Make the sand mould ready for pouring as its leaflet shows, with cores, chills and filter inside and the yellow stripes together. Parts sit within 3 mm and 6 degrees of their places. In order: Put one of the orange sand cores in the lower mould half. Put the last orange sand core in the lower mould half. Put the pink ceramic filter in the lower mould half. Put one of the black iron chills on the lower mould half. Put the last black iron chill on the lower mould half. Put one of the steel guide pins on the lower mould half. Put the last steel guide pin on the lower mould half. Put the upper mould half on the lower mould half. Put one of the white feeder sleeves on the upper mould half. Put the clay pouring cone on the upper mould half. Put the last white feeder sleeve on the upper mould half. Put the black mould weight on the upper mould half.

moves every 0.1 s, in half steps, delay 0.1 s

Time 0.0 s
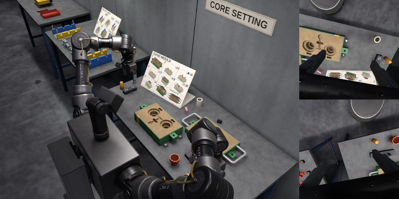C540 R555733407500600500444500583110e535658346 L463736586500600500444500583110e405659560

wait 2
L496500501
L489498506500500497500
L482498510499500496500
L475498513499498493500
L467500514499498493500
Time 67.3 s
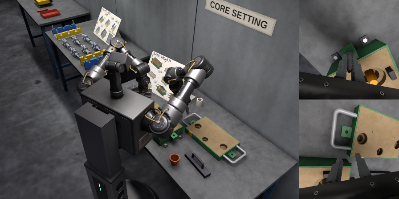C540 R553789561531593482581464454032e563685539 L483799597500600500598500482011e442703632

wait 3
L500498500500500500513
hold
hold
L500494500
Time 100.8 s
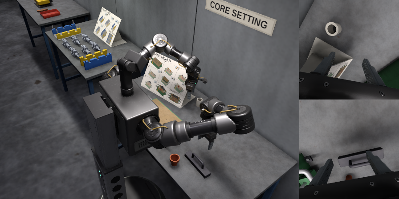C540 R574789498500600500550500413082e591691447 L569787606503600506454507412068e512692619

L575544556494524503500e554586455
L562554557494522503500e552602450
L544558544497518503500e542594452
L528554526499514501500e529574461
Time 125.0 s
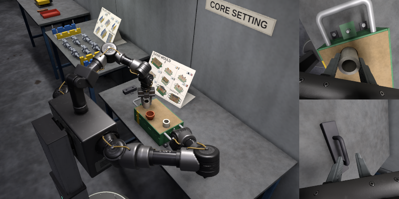C540 R561794480555577533566436539031e552711410 L489787583500600500600500508043e434697600

L500514500
L500512500
L500512500
L500510500
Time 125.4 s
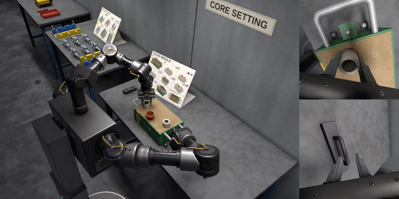C540 R561794480555577533566436539031e552711410 L489789583500600500600500508043e434698601

hold
hold
hold
R502520503 L500504500500500500513
R508540509 L500502500
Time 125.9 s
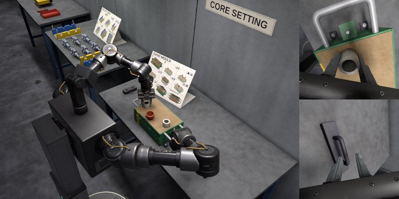C540 R561794480555577533566436539031e552711410 L489790583500600500600500508043e434699601

R520554516
R529554519 L500496500
R530544516 L500472500
R522532512500500500469 L497446502
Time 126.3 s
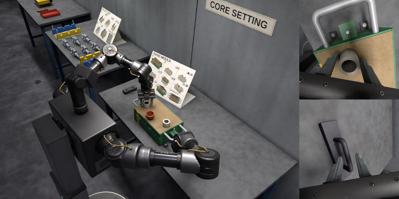C540 R564802482555577533566436539031e553718411 L489790583500600500600500508056e434699601

L484422513e470444498
R501506502 L466418528e452426500
L442428550e431432515
L426446566e416452529
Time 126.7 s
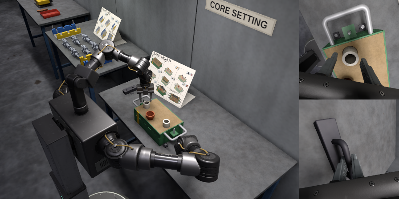C540 R567807484555577532566436540013e553722411 L486778585500600500600500508056e429690600

L415464575498500501500e408474539
L417472574
L429478564
R498496501 L444484549
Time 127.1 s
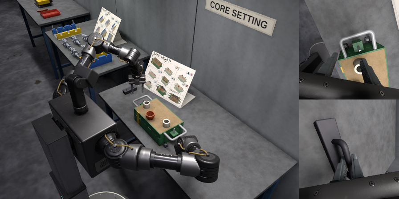C540 R567807484555577533566436540013e553722410 L472769598500600500600500508056e412683607

R498484501 L468492528
R498470501
R499446503e496460501
R498424501e494446499
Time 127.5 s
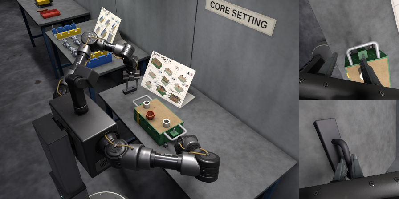C540 R567806484555577532566437540013e553721410 L465767604500600500600500508056e404682610

R493398500502498499500e491436494
R492392498e488438489 L493500500
R496388501e485434484
R498398501e484438487
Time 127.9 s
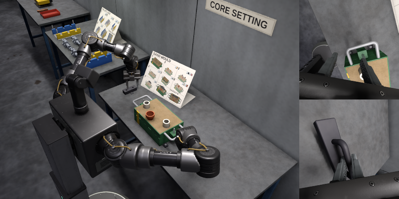C540 R567791484554578533566437540013e552711409 L465767604500600500600500508056e405682610

R496398508e483438497
R491400515501498497500e484438508
R482406534e487436530
R473420549e489434553
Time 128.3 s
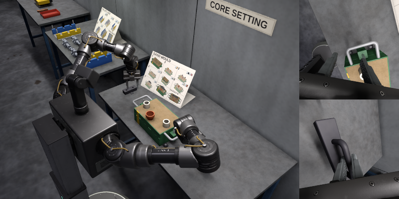C540 R567775485554578533566437541013e549700409 L465767604500600500600500508056e405682610

R463442568503498498500e489434577
R460460577e482428596
R456478582502498499500e481440606
R455486580e481454609
